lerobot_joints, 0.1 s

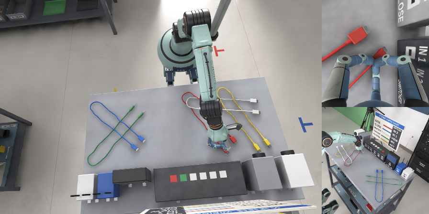R joints -2 19 82 22 36 22, 672 80 4, 48 24 -84, 76 -59 26, 2, tips 0 -11 131, 5 3 128, -8 7 131. Torso joints 20. Base. Camera 832 -162 948, -39 -2 -92, 10 99 -7
{"j1.pos": -2.2, "j2.pos": 19.4, "j3.pos": 82.4, "j4.pos": 21.5, "j5.pos": 35.9, "j6.pos": 21.6, "grip.pos": 1, "thumb_x.pos": 0.0, "thumb_y.pos": -10.7, "thumb_z.pos": 131.1, "index_x.pos": 5.1, "index_y.pos": 2.7, "index_z.pos": 128.0, "middle_x.pos": -8.0, "middle_y.pos": 6.7, "middle_z.pos": 130.5, "t1.pos": 20.0, "forward.pos": 0.0, "left.pos": 0.0, "turn_left.pos": 0.0}

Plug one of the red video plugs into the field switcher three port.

{"j1.pos": -2.3, "j2.pos": 19.7, "j3.pos": 82.6, "j4.pos": 21.6, "j5.pos": 35.3, "j6.pos": 21.5, "grip.pos": 0, "thumb_x.pos": 0.0, "thumb_y.pos": -4.7, "thumb_z.pos": 127.4, "index_x.pos": 1.2, "index_y.pos": 0.7, "index_z.pos": 125.5, "middle_x.pos": -1.5, "middle_y.pos": 0.7, "middle_z.pos": 125.4, "t1.pos": 19.9, "forward.pos": 0.1, "left.pos": 0.0, "turn_left.pos": 0.0}
